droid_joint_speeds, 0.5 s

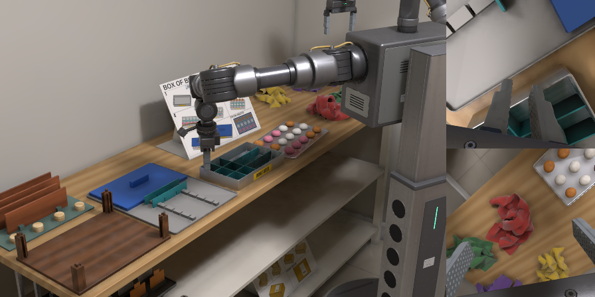R joints 134 6 -125 76 -74 49 154, 569 -129 411, 0 0 -100, 0 100 0, 110. L joints 75 90 -94 110 -73 -6 -2, 313 581 76, 0 0 -100, 93 -36 0, 20. Torso joints 756. Camera -1438 1388 991, 82 -41 -41, -45 -89 -1

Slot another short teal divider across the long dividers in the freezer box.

[0.00, 0.00, 0.00, 0.00, 0.00, 0.00, 0.00, 0.00, -0.06, 0.12, 0.02, -0.39, 0.07, 0.16, 0.18, 0.82, 0.000]
